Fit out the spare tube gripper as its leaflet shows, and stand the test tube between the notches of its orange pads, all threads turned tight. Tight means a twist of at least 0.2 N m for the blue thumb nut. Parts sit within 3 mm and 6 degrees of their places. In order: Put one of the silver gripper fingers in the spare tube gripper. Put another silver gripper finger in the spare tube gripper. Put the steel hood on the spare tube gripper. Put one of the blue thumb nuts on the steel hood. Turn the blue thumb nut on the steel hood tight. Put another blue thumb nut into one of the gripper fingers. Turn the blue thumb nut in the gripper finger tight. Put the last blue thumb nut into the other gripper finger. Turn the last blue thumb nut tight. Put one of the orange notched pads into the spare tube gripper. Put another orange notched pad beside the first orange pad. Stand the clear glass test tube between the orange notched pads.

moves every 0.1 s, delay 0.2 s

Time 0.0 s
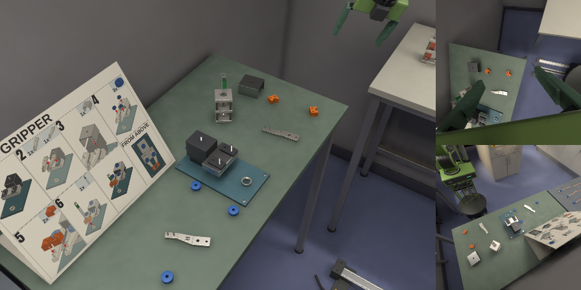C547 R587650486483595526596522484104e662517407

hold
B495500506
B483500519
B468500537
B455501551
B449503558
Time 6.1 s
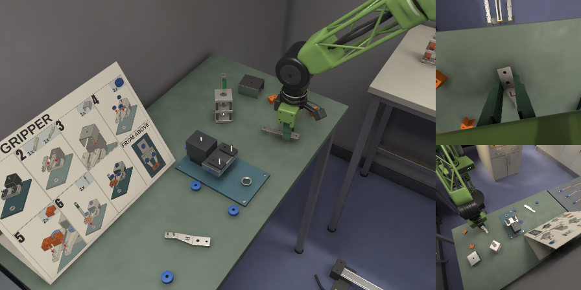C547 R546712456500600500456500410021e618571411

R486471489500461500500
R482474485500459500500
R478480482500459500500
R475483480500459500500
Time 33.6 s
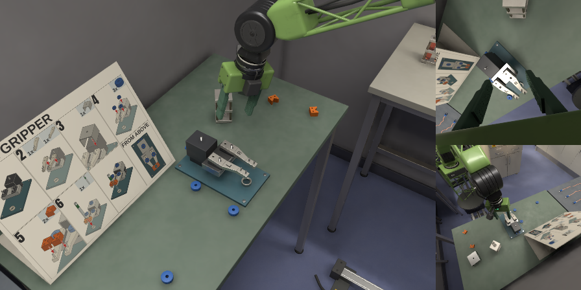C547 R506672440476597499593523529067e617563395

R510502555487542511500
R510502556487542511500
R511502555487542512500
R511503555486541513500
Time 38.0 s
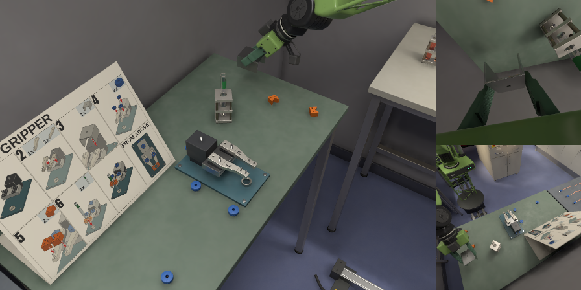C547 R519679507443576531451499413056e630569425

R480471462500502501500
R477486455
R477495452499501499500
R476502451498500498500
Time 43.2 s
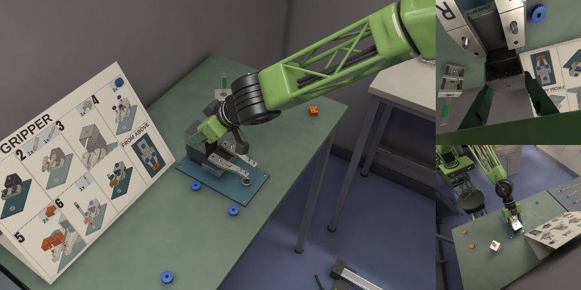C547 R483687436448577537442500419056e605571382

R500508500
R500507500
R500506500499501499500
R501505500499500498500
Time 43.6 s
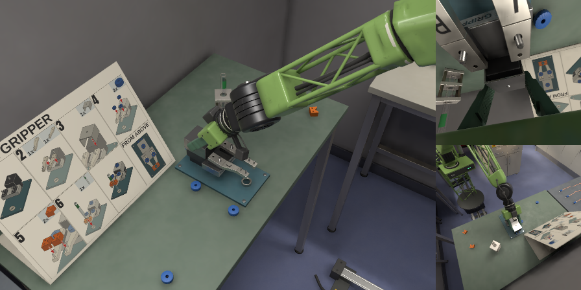C547 R483692436448577537442500419056e604573383

R501504499499500498500
R500502500499500499500
hold
R500501500
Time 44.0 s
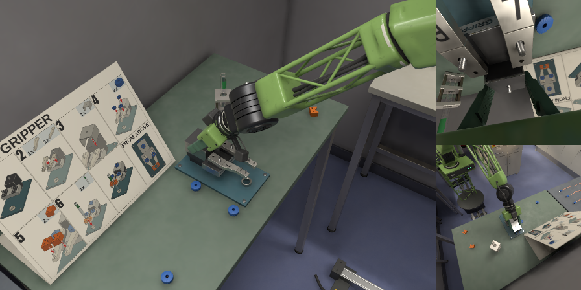C547 R483694436450579536441500419056e603575383

hold
R500501500500500500511
hold
hold
hold
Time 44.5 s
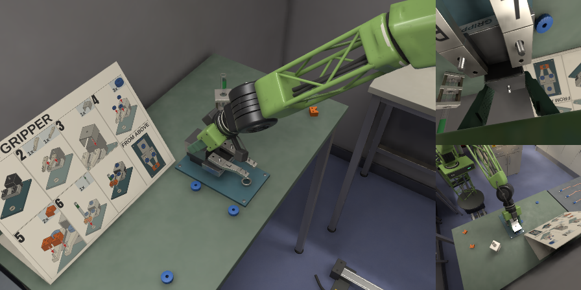C547 R483694436450579536441500419057e603575383

hold
hold
R500490500
R501479499500499499500
R505472491503494494500
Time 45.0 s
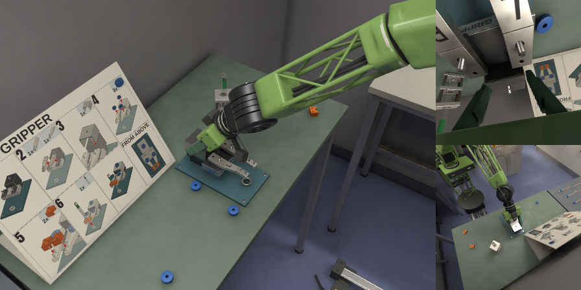C547 R483694436450579536441500419067e603575383

R510475482506489489469
R515483470507484485500
R519490463506481482500
R521498458504479480500
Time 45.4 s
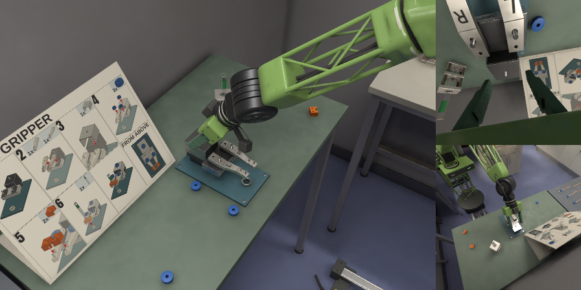C547 R485685434452580536446506416067e606569380

R521502457502478480500
R522507457500476480500
R522513458498475480500
R520522460496475480500
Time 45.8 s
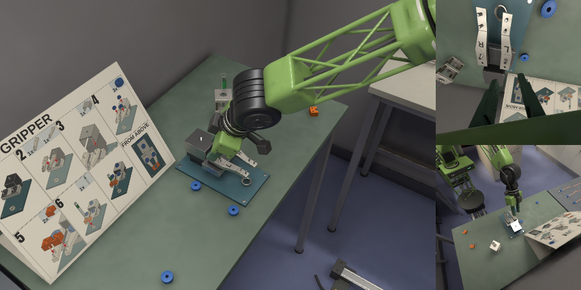C547 R494682416467590529481524405036e609563372

R517530465494474481500
R514537474492475482500
R510539482490477485500
R506534489491482489500
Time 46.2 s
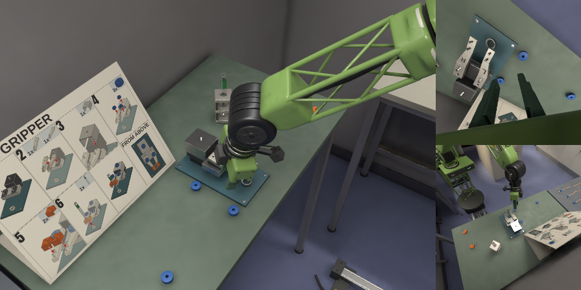C547 R502690399485598516523519405036e606565367

R503525495493487493500
R502514498496493496500
hold
hold
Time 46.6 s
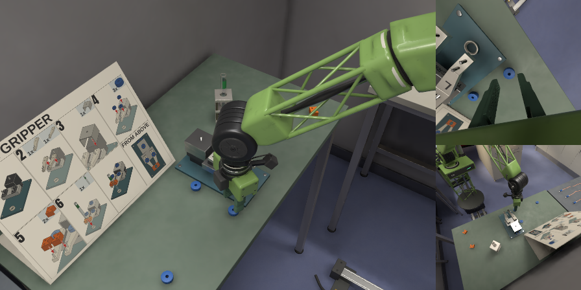C547 R505704394499600501550502414036e598575370

hold
R500506501
R500512501
R499516500
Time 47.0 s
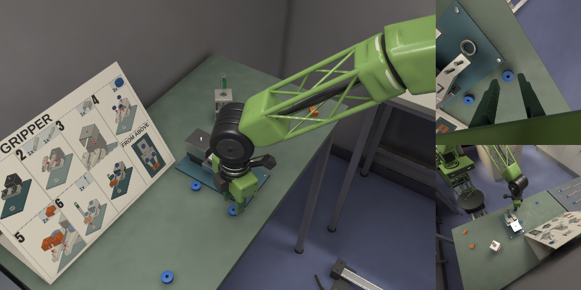C547 R505705394500600500552500415036e598576371

R499514500
R500510500
R501506500
hold
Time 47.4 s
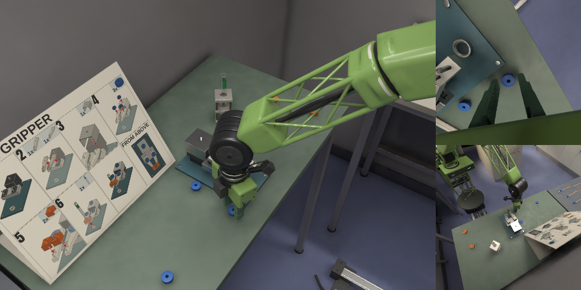C547 R505711394500600500552500415036e596579371

R500501500
R500501500500500500464
hold
R500500500
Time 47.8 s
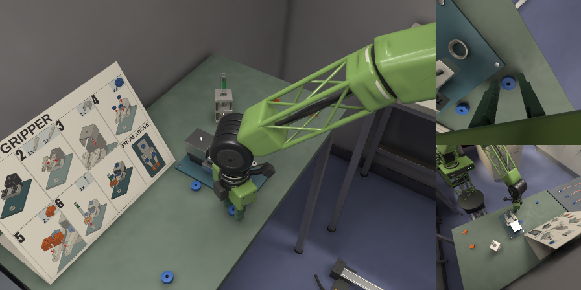C547 R505712394500600500552500415036e595580372

hold
hold
hold
hold
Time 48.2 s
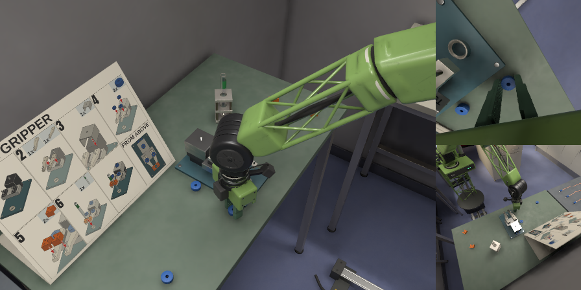C547 R505712394500600500552500415025e595580372

hold
R500488500500497500500
R499475502500492500500
R497462506500486500500
R494457512500480500500
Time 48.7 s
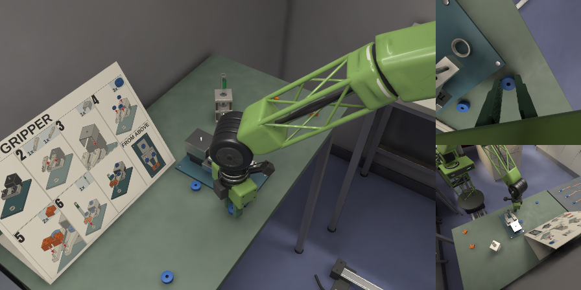C547 R505711394500600500553500415024e596579371

R490457521500477500500
R486461530500476500500
R482470538500476500500
R480477542500476500500
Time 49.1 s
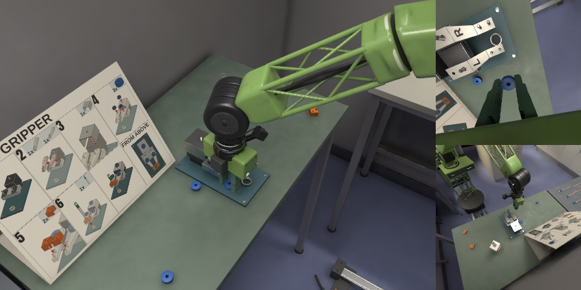C547 R503694399500600500574500433024e600574373

R478485546500476500500
R477490546500476501500
R478496546500477501500
R479502543500478500500
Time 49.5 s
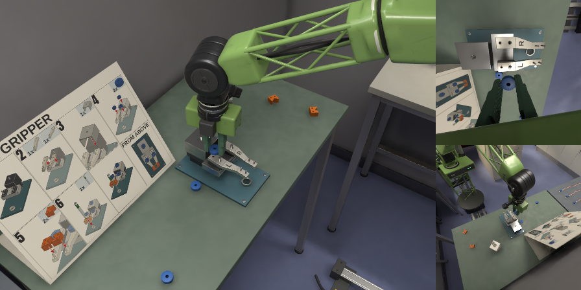C547 R494682419501600500594499467024e598581382

R485512530500483500500
R492517516501489500500
R497511506501495501500
hold
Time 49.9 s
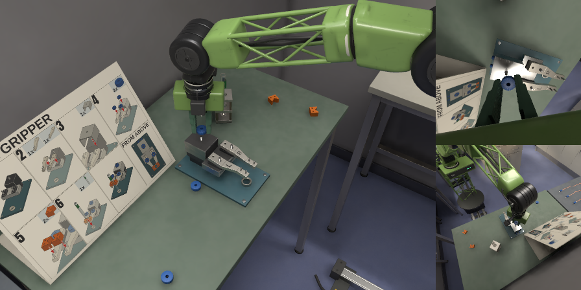C547 R487684434501600499600499495024e592596393

hold
hold
hold
hold
R500502500
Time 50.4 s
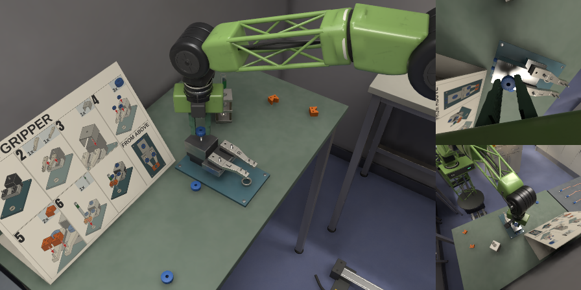C547 R486686435500600500600500497024e592598393

R500504500
R500506499
R500506499
R500506500
R500507500
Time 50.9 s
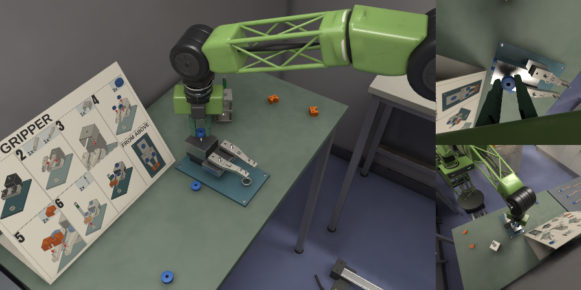C547 R486687435500600500600500497024e591598393

hold
hold
hold
hold
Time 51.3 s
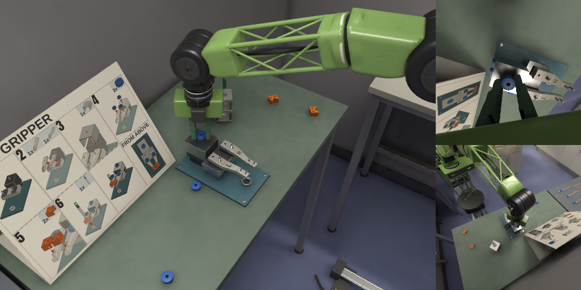C547 R486690434500600500600500497024e591599394

R500501500500508500500
R500501500500517500500
R500501500500528500500
R500501499500537500500
R500501499500541500500
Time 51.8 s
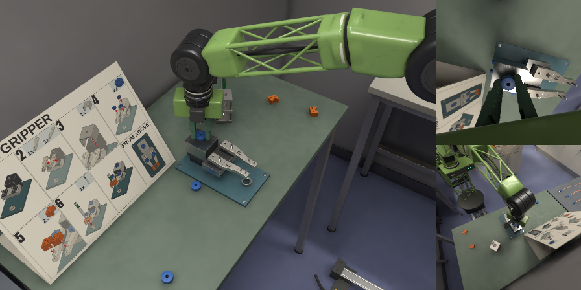C547 R486690434500600500599500485024e591599394

R500501500500542500500
R500501500500542500500
R500501500500542500500
R500501499500541500500
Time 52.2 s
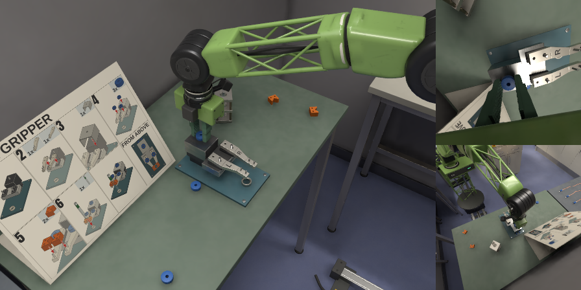C547 R486690434500600500575500434024e591599393

R500501500500541500500
R500501500500541500500
R500501500500542500500
R500501500500543500500
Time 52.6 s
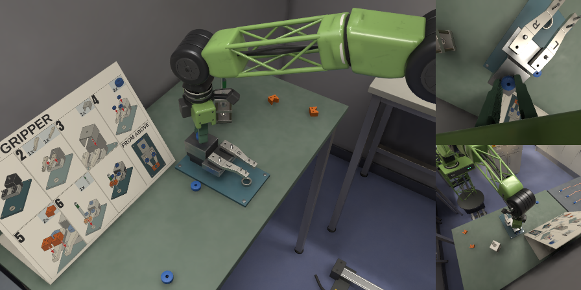C547 R486690434500600500523500403024e591599393

R500501500500543500500
R500501500500542500500
R500501500500541500500
R500501500500541500500
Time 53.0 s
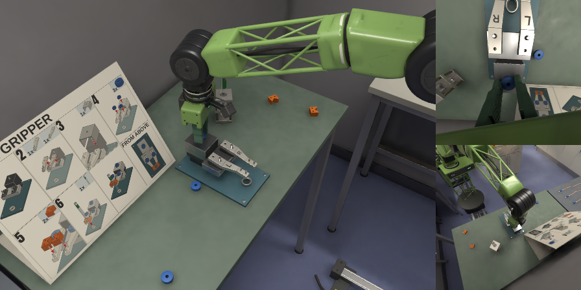C547 R486690434500600500462500408024e591599393

R500501500500542500500
R500501500500542500500
R500501500500542501500
R500501500500542500500
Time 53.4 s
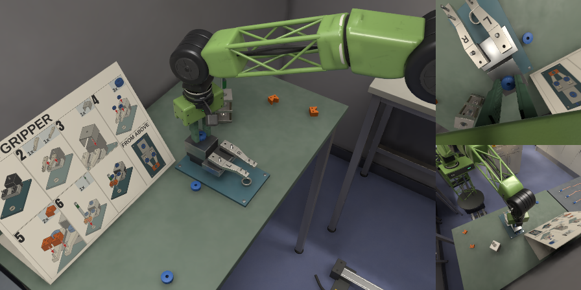C547 R486690434500600500416500446024e591600394

R500501500500541500500
R500500500500541500500
R500500500500542500500
R500500500500542500500
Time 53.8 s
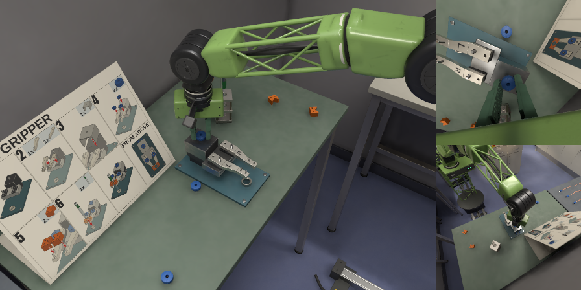C547 R486690434500600500400500498024e591599394

R500500500500541500500
R500500500500541500500
R500500500500542500500
R500500500500543500500
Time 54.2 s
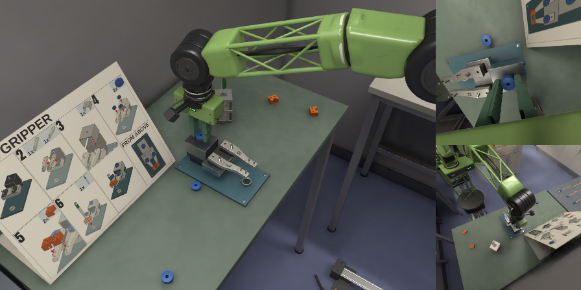C547 R486690434500600500417500556024e591599394

R500500500500543500500
R500500500500542500500
R500500500500541500500
R501500500500533500510
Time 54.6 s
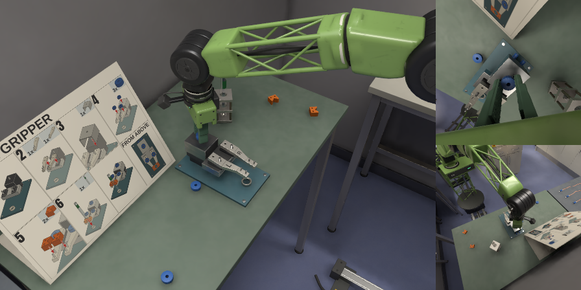C547 R486690434500600500465500594024e591599394

R501500500500517500500
R500500500500505500500
hold
R500500500500496500500
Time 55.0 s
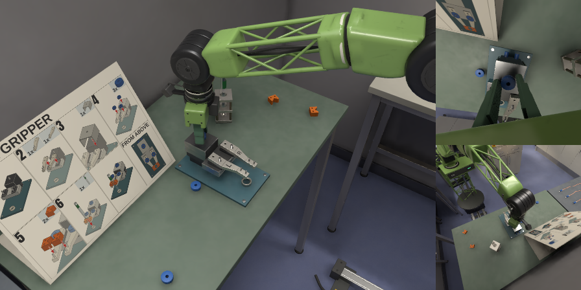C547 R486690434500600500517500598034e591599394

R500500500500488500500
R500500500500479500500
R500500500500468500500
R500499500500461500500
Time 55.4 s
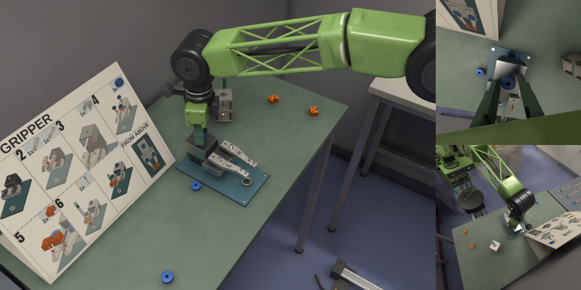C547 R486690434500600500511500599034e591599394

R500500500500459500500
R500501500500459500500
R500500500500459500500
R500499500500459500500
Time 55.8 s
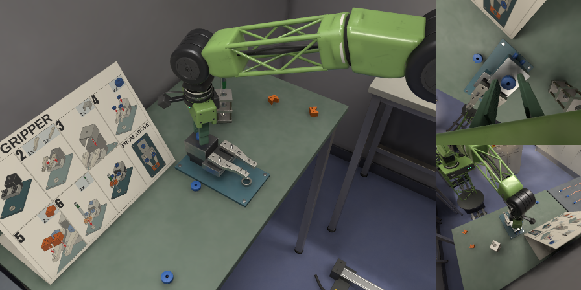C547 R486690434500600500459500591034e591599394

R500500500500459500500
R500500500500459500500
R500500500500459500500
R500500500500459500500
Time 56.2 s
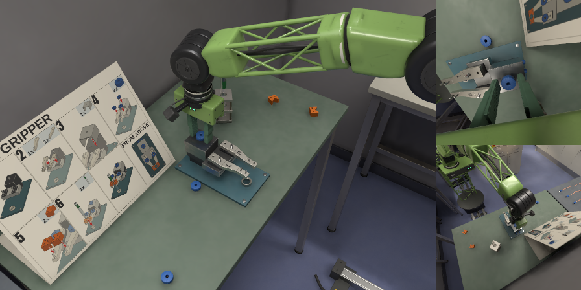C547 R486690434500600500414500551034e591599394

R500500500500459500500
R500500500500459500500
R500500500500459500500
R500500500500459500500
